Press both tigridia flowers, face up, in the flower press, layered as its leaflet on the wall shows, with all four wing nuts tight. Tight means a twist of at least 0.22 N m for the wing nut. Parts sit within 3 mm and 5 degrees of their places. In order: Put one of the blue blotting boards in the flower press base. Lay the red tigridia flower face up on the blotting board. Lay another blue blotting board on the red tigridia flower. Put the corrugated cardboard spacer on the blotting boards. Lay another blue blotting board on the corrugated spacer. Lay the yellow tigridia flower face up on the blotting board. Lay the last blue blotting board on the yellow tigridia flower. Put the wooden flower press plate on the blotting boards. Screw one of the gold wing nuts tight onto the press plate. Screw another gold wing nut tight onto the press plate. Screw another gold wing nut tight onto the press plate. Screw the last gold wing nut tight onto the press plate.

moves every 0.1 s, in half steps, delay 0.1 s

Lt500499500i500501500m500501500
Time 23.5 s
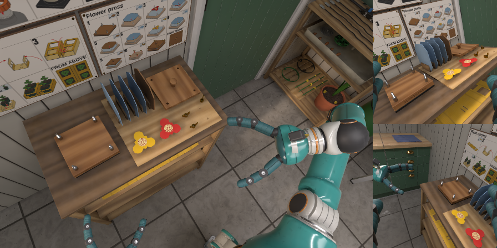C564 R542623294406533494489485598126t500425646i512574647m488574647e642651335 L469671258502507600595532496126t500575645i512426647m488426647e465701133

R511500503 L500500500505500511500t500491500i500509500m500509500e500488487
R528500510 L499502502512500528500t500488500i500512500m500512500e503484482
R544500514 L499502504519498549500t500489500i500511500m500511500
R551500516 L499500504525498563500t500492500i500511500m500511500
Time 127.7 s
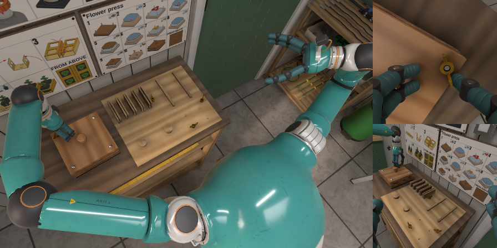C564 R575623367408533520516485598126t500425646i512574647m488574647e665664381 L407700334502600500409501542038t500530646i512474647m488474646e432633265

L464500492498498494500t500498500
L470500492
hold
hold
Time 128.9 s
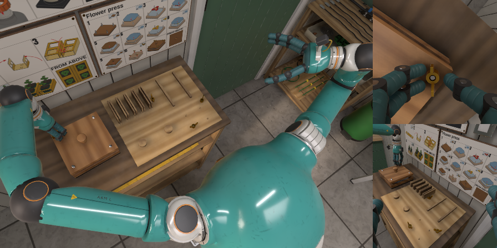C564 R575623367408533520516485598126t500425646i512574647m488574647e665664381 L400700332504600499408504539018t500518645i512483647m488482646e432634267

Lt500495500i500505500m500505500
Lt500495500i500505500m500505500
Lt500495500i500505500m500505500
Lt500497500i500506500m500505500
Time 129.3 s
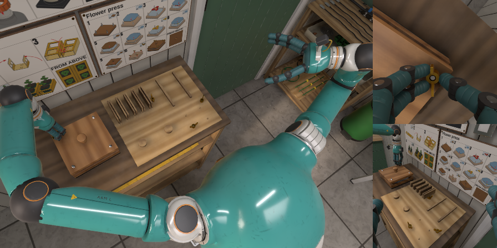C564 R575623367408533520516485598126t500425646i512574647m488574647e665664381 L400700332504600500408504539008t500513646i512488648m488487647e432634267

Lt500498499i500503499m500502499
Lt500493497i500506497m500505498
Lt500488494i500509495m500508496
L498502499t500487493i500510495
Li500511496m500508497
L499500498498504501500t500490496i500510496m500506498
L499502498498506501500i500511495m500507497
L498504499500510500500t500494498i500510496m500507497
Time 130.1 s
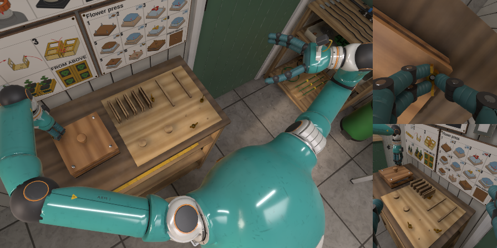C564 R575623367408533520516485598126t500425646i512574647m488574647e665664381 L400700332504600499409504541000t500506642i512489647m488490646e432634267

L498504499499512498500
L498504499499516498500
L498504499498522501500
L499504498498536501500
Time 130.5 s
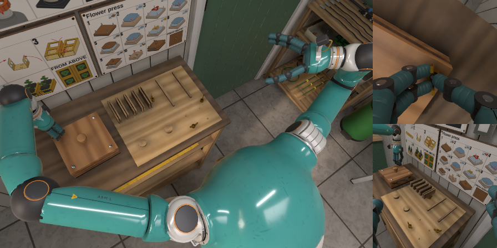C564 R575623367408533520516485598126t500425646i512574647m488574647e665664381 L400700332505600499414505550000t500505642i512489647m488490646e432634268

L500504500498552501500
L500504500498568501500
L500504500498588501500
L500504500498598501500e501498504
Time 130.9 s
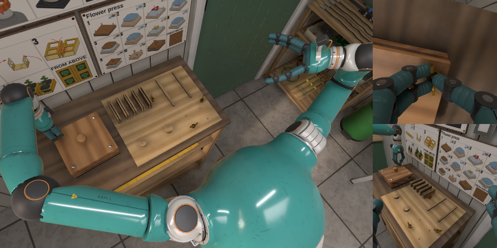C564 R575623367408533520516485598126t500425646i512574647m488574647e665664381 L400700333503600497443504582000t500506642i512489647m488491645e432635268

L500504500498602501500
L502504499498596501500
L501504498498586501500
L500504500498574501500
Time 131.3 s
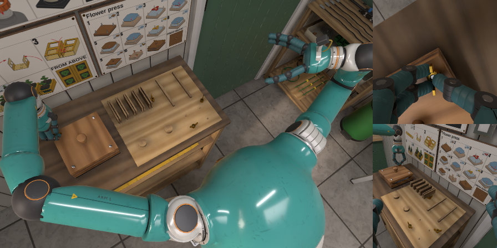C564 R575623367408533520516485598126t500425646i512574647m488574647e665664381 L401700333500600496512504599000t500506643i512487647m488492645e432635268

L500506500498564501500
L500506500498558501500
L500506500498558501500
L500506500498550501500
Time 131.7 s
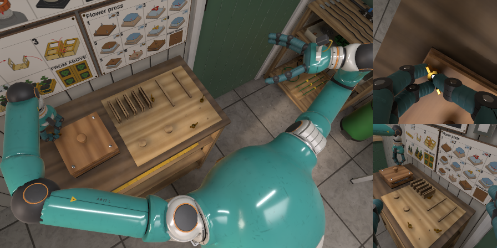C564 R575623367408533520516485598126t500425646i512574647m488574647e665664381 L401700332498600496555505583000t500506643i512485648m488493645e431636267

L500506500500534500500e500496500
L500508500500524500500
L500508500498522501500
L501508502498522501500
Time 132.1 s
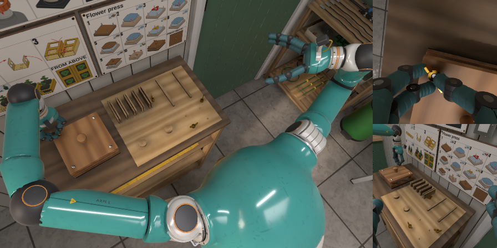C564 R575623367408533520516485598126t500425646i512574647m488574647e665664381 L401699332497600497573504569001t500507643i512483649m488494644e432635266

L501508502498522501500
L500508500498524501500t500492497i500517493m500502499
L500508500498524501500
L500508500500522500500
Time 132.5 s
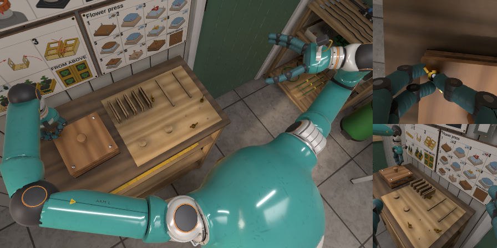C564 R575623367408533520516485598126t500425646i512574647m488574647e665664381 L401699332497600497582505557001t500507643i512483649m488494644e431636266

L498502501500494500500
hold
hold
hold
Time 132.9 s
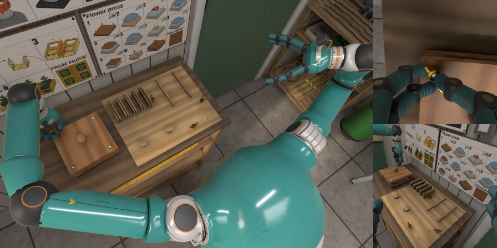C564 R575623367408533520516485598126t500425646i512574647m488574647e665664381 L401699332497600497581504559001t500507643i512484648m488495644e431636266

hold
L499502502500488500500t500495498i500510496m500501500
L499504504501472498500t500499500i500502500m500500501
L499504504501464498500t500501500i500498500m500499500
L499504504501462498500t500503500i500496500m500498499
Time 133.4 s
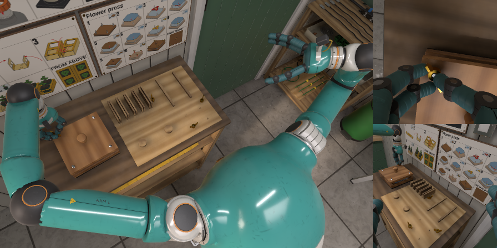C564 R575623367408533520516485598126t500425646i512574647m488574647e665664381 L401699332499600497571503570001t500507643i512484648m488494645e431636267

L499494504501470498500t500505500i500495500m500496499
L501480504499482498500t500510501i500494499m500493500
L507460504500490500500t500511502i500497499m500489502
L518448505502494501500t500509502i500499499
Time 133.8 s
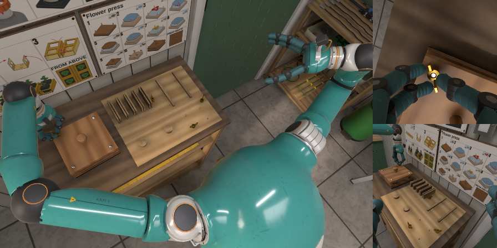C564 R575623367408533520516485598126t500425646i512574647m488574647e665664381 L401696333501600496557502582012t500513643i512479648m488489644e432635267

L548450506507490502500m500493502
L581460511512484505500t500503501i500501499e505476461
L603472515519480507500e506478450
L613482516525476507500
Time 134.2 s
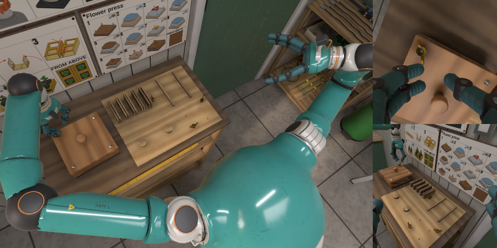C564 R575623367408533520516485598126t500425646i512574647m488574647e665664381 L414686335497600504549498587023t500520645i512479647m488480646e433630259

L615490515529474506500t500501500
L616494517531472505500
L618500517528470504500
L620502518527470498500
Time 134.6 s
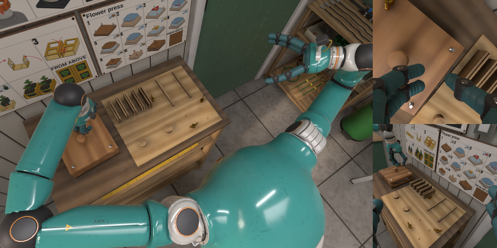C564 R575623367408533520516485598126t500425646i512574647m488574647e665664381 L440684339488596523530481593024t500521645i512479646m488480646e434629253

L620506518521468494500e506480534
L621510520514468490500e510472560
L621512520506468486500e516468581
L623516519504466484500e523468597
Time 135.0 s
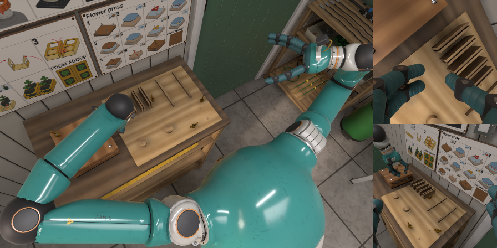C564 R575623367408533520516485598126t500425646i512574647m488574647e665664381 L466686344484593533507468594024t500522645i512479646m488480646e436624265

L621518520497466482500e533472611
L620522523487466479500e546474618
L618526523480466477500e557482619
L617528521477468478500e562494615
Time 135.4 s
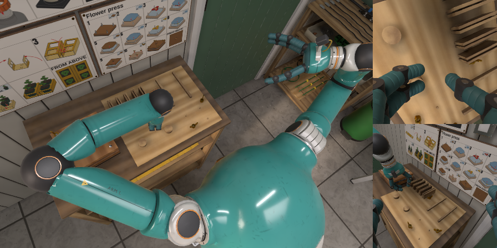C564 R575623367408533520516485598126t500425646i512574647m488574647e665664381 L493690348489596524478474594024t500522645i512479646m488480646e445618291

L615534522473470479500e566506610
L611542521473474481500e568518601
L599550518479478485500
L581552513487482491500
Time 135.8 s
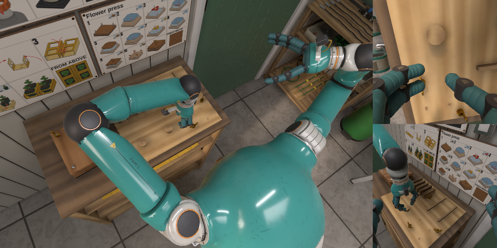C564 R575623367408533520516485598126t500425646i512574647m488574647e665664381 L518699353499600503455497589024t500522645i512479646m488480646e460621313

L552546507493488496500
L526536503497492497500
L509520502
hold
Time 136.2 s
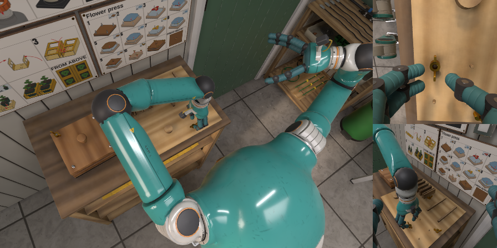C564 R575623367408533520516485598126t500425646i512574647m488574647e665664381 L528708354502600498448503585024t500522645i512479646m488480646e466626320

hold
hold
L494518502498498501500
L490534501496496499500
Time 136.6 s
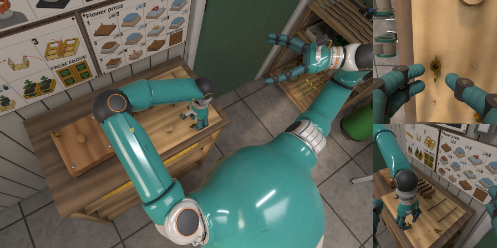C564 R575623367408533520516485598126t500425646i512574647m488574647e665664381 L528709354502600498447503585024t500522645i512479646m488480646e466627321

L492534500
L498526501
L502514499
L500504500
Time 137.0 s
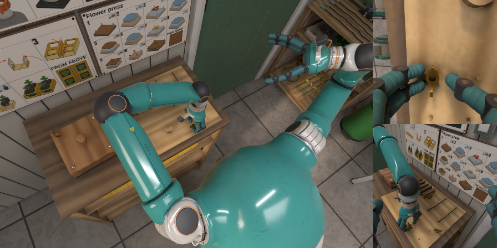C564 R575623367408533520516485598126t500425646i512574647m488574647e665664381 L527715354503600496446505584024t500521645i512479646m488480646e465630322

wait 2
Lt500496500i500504500m500504500
hold
Li500504500m500504500
Lt500496500i500504500m500504500
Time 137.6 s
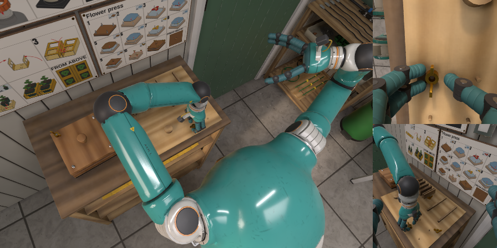C564 R575623367408533520516485598126t500425646i512574647m488574647e665664381 L527715354503600497446504584018t500519645i512482646m488483646e465630322

Lt500496500i500504500m500504500
Lt500496500i500504500m500504500
Lt500496500i500504500m500505500
Lt500496500i500504500m500505500
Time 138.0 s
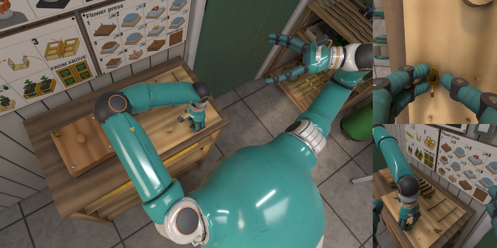C564 R575623367408533520516485598126t500425646i512574647m488574647e665664381 L527715354503600497446504584010t500515645i512487646m488487647e465630322

Lt500501500i500502500m500499500
Lt500497499i500502499m500502499
Lt500493497i500505498m500506498
Lt500489496i500507497m500508497
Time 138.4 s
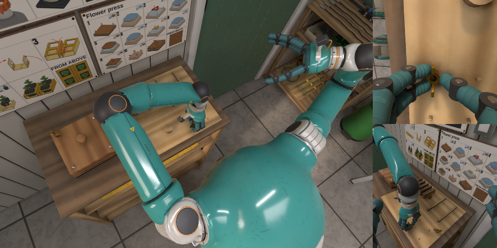C564 R575623367408533520516485598126t500425646i512574647m488574647e665664381 L527715354503600497446504584008t500514645i512488646m488488647e465630322

Lt500490496
Lt500490496i500508497m500507497
hold
Lm500507497
L500490500
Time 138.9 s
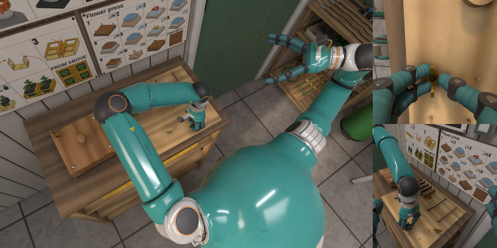C564 R575623367408533520516485598126t500425646i512574647m488574647e665664381 L527715354503600496446505584006t500512645i512488646m488490646e465630322

L500472500
L493454498502502501500
L479438492
L452436481507504502500e462456444
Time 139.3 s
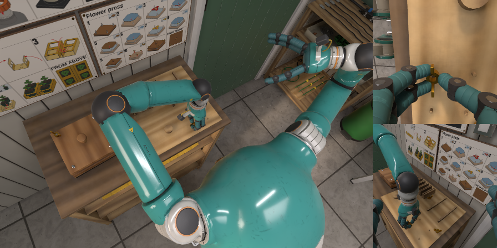C564 R575623367408533520516485598126t500425646i512574647m488574647e665664381 L526708354502600497447504585006t500512645i512488646m488490646e463625318

L423442467516506506500
L401450457521508508500
L392458453521510508500
L388466454517510507500
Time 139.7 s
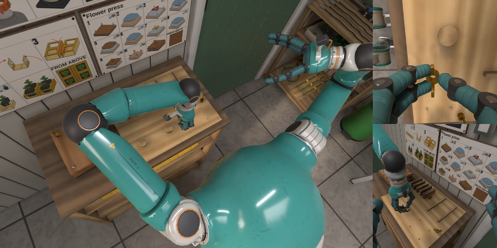C564 R575623367408533520516485598126t500425646i512574647m488574647e665664381 L508695346499599510451490587006t500512645i512488646m488490646e448619295

L388472454509510508500e441508374
L386476455499512504500e455516378
L384478455492512502500
L382484456485510500500
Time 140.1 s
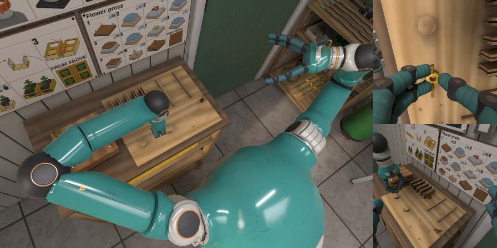C564 R575623367408533520516485598126t500425646i512574647m488574647e665664381 L483689336497599515460485590006t500512645i512488646m488490646e436623268

L385490457479510498500
L390500460476508497500
L401516463480508498500
L425528472485506498500e495516476
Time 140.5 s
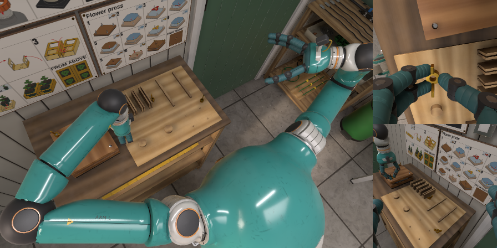C564 R575623367408533520516485598126t500425646i512574647m488574647e665664381 L458688326500600501466499594006t500512645i512488646m488490646e433629254

L458534485e498508492
L484528496496502501500e498504501
L498514499e498504501
hold
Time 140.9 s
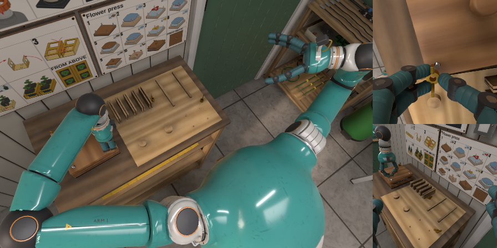C564 R575623367408533520516485598126t500425646i512574647m488574647e665664381 L450695323501600495469505595006t500512645i512488646m488490646e433631253

hold
hold
L495508506501506502500
L492514509501512502500
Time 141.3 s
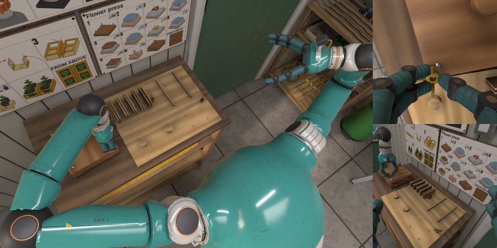C564 R575623367408533520516485598126t500425646i512574647m488574647e665664381 L450695323500600496470504595006t500512645i512488646m488490646e433631254

L495516506
L498512501
L499510498
L500508500
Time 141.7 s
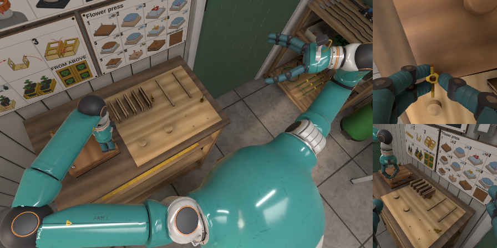C564 R575623367408533520516485598126t500425646i512574647m488574647e665664381 L449698324500600496474504596006t500512645i512488646m488490646e433632254

L500508500
L500508500500504500500
L500506500500518500500
L502502499500536500500
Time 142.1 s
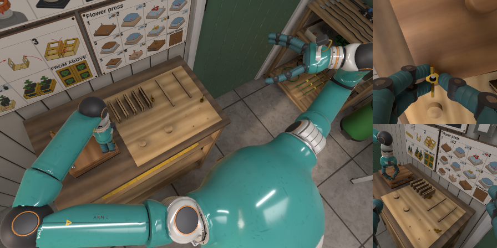C564 R575623367408533520516485598126t500425646i512574647m488574647e665664381 L449700324500600496479504598006t500512645i512488646m488490646e432632255

L502500499500566500500t500493497m500505498e501494498
L502500499500592500500t500494498i500507497m500503499
L502500499501602502500
L502500499501602502500
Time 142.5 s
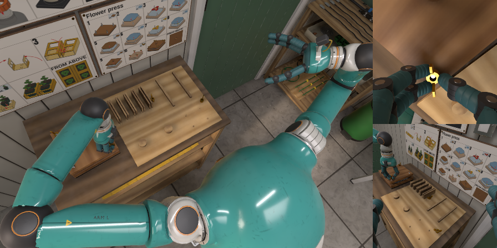C564 R575623367408533520516485598126t500425646i512574647m488574647e665664381 L450700324498600497540504591006t500513645i512488646m488490646e432632254

L502500499498588501500
L502500499498568501500
L502500499500538500500
hold
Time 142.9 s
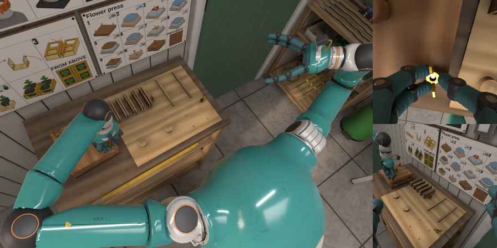C564 R575623367408533520516485598126t500425646i512574647m488574647e665664381 L450700323496600498580504560006t500512645i512488646m488490646e432633253

L500500500500502500500
hold
Lt500496498i500506498m500503499
L500500500500498500500t500498500i500502500m500501500
L497500497501494498500t500501500i500499500m500499500
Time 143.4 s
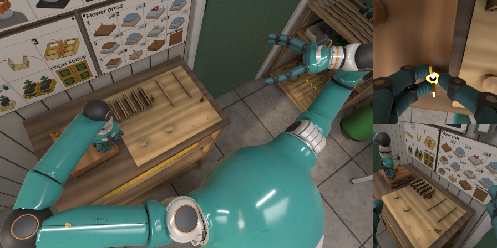C564 R575623367408533520516485598126t500425646i512574647m488574647e665664381 L450700323496600498580504560007t500513645i512487647m488490646e432633253

L489500491503482495500t500502500i500498500m500498500
L482500482502472493500t500503500i500496500m500496500
L496500472501480496500t500502499i500495500m500495500
L507502462499492498500t500507498i500488500m500487500
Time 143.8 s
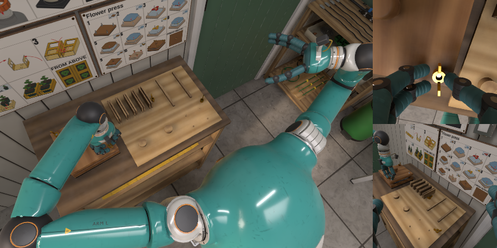C564 R575623367408533520516485598126t500425646i512574647m488574647e665664381 L449699320500600500571500570019t500522647i512484647m488487646e433634248

L490502453t500507498i500490500m500488500
L463500455498498501500t500507498
L447502483498492501500t500502499
L447502518500484500500
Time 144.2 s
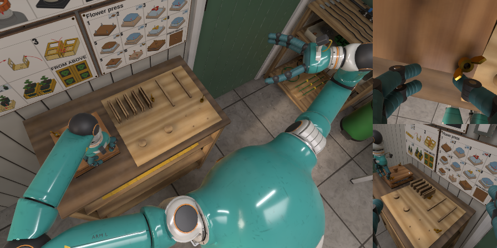C564 R575623367408533520516485598126t500425646i512574647m488574647e665664381 L443699313501600499569500573040t500532645i512475647m488475646e434636240

L476502545500480500500t500497499e494488543
L511500557500480500500t500498500m500499500
L543498539500482500500
L563502508500482500500t500501501
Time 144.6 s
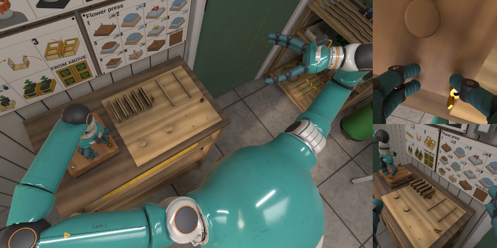C564 R575623367408533520516485598126t500425646i512574647m488574647e665664381 L443700322501600499557500582035t500526644i512474647m488474646e433634249

L553500469500482500500
L529500443500482500500t500502501
L490500445500480500500t500500501
L457502463500482500500
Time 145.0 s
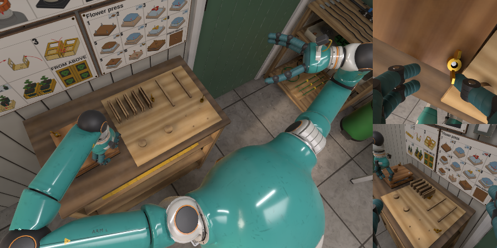C564 R575623367408533520516485598126t500425646i512574647m488574647e665664381 L450700313500600499545500589040t500531646i512474647m488474646e434635241

L448502499499482498500t500496500
L456500534500482500500t500495500
L489500553500480500500
L527502555500480500500
